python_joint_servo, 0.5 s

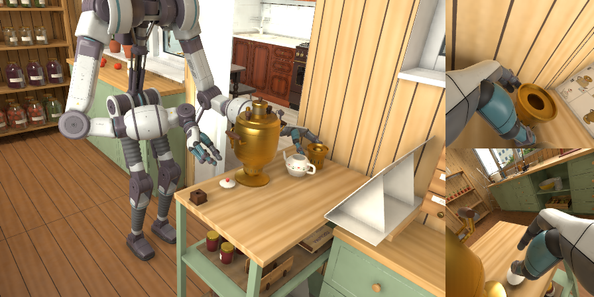R joints 22 29 -53 117 -38 -86 147, 585 -98 105, 78 27 -57, 33 -94 0, 14, tips 21 34 153, 23 82 155, 9 54 93. L joints 20 17 -11 93 -31 -53 125, 768 349 66, 81 -15 -57, -19 -98 0, 101, tips 22 2 153, 34 -120 154, 9 -119 154. Torso joints 540. Base. Camera 1365 -955 708, -59 68 -43, 74 67 5
right.servo_j([0.386, 0.505, -0.921, 2.034, -0.655, -1.495, 2.557])
right.gripper.move(0.014)
right.move_thumb(0.021, 0.034, 0.153)
right.move_index(0.023, 0.082, 0.155)
right.move_middle(0.009, 0.054, 0.093)
left.servo_j([0.355, 0.298, -0.186, 1.616, -0.539, -0.928, 2.177])
left.gripper.move(0.101)
left.move_thumb(0.022, 0.002, 0.153)
left.move_index(0.034, -0.120, 0.154)
left.move_middle(0.009, -0.119, 0.154)
torso.move(0.540)
base.move(0.000, 0.000, 0.000)

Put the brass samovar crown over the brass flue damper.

right.servo_j([0.387, 0.506, -0.920, 2.037, -0.655, -1.495, 2.556])
right.gripper.move(0.013)
right.move_thumb(0.021, 0.033, 0.154)
right.move_index(0.023, 0.083, 0.155)
left.servo_j([0.423, 0.274, -0.204, 1.510, -0.568, -0.895, 2.204])
left.gripper.move(0.079)
left.move_thumb(0.022, -0.008, 0.153)
left.move_index(0.033, -0.110, 0.154)
left.move_middle(0.009, -0.111, 0.154)
